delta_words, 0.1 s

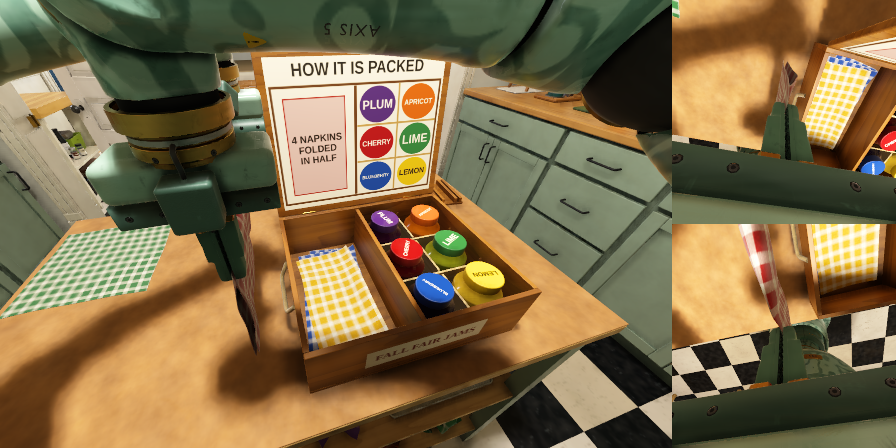R -103 187 174, -1 100 1, 96 0 27, 2. L -154 189 354, -1 100 0, 96 1 28, 2. Base. Head 0 38. Camera 436, 0 62 79, 100 0 0

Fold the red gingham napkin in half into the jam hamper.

R right 27 up 1 away 8 tipaway 0 close 2 L right 26 up 1 away 9 tipaway 0 close 2 B500500500 E501500
